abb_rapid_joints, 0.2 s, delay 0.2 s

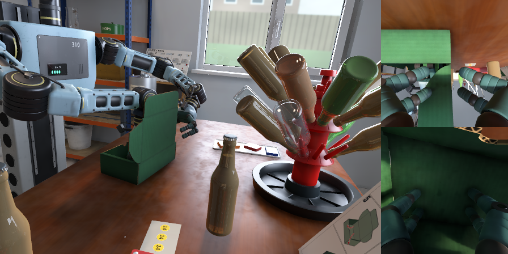R joints 68 13 -86 85 -111 87 148, 446 8 767, 0 0 -100, -23 97 0, 76, tips 19 -46 131, 19 46 131, -19 46 131, -19 -46 131. L joints 66 59 -83 92 -46 55 8, 487 141 844, 2 -82 -57, 100 2 0, 40, tips 19 27 112, 19 -28 113, -19 -28 112, -19 28 113. Torso joints 622. Base. Camera 907 -622 1136, -41 87 -29, 89 44 7
T_ROB_R: MoveAbsJ [68.3,13.5,-85.7,85.4,-111.1,87.2,148.5], vmax, fine, tool0;
T_ROB_R: g_MoveTo 75.5;
T_ROB_R: Set_thumb [19.0,-45.9,131.0];
T_ROB_R: Set_index [18.6,45.8,131.1];
T_ROB_R: Set_middle [-18.6,45.7,131.2];
T_ROB_R: Set_ring [-18.6,-45.9,131.1];
T_ROB_L: MoveAbsJ [65.5,59.5,-82.6,91.5,-46.3,54.7,8.3], vmax, fine, tool0;
T_ROB_L: g_MoveTo 39.7;
T_ROB_L: Set_thumb [18.6,27.5,111.8];
T_ROB_L: Set_index [18.6,-28.4,113.0];
T_ROB_L: Set_middle [-18.6,-27.9,112.1];
T_ROB_L: Set_ring [-18.6,28.4,113.1];
Set_torso [621.7];
Set_base [0.0,0.0,0.0];

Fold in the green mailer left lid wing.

T_ROB_R: MoveAbsJ [67.6,13.1,-86.4,84.4,-111.7,86.5,148.3], vmax, fine, tool0;
T_ROB_R: g_MoveTo 73.0;
T_ROB_R: Set_thumb [19.4,-43.9,131.8];
T_ROB_R: Set_index [18.6,45.9,131.7];
T_ROB_R: Set_middle [-18.6,46.3,131.0];
T_ROB_R: Set_ring [-18.6,-45.2,131.9];
T_ROB_L: MoveAbsJ [66.0,57.0,-83.2,92.2,-48.0,52.4,11.0], vmax, fine, tool0;
T_ROB_L: g_MoveTo 30.3;
T_ROB_L: Set_thumb [18.6,21.7,109.0];
T_ROB_L: Set_index [18.6,-24.3,109.8];
T_ROB_L: Set_middle [-18.6,-22.2,109.5];
T_ROB_L: Set_ring [-18.6,23.7,109.2];
Set_torso [620.8];
Set_base [0.0,0.1,0.0];
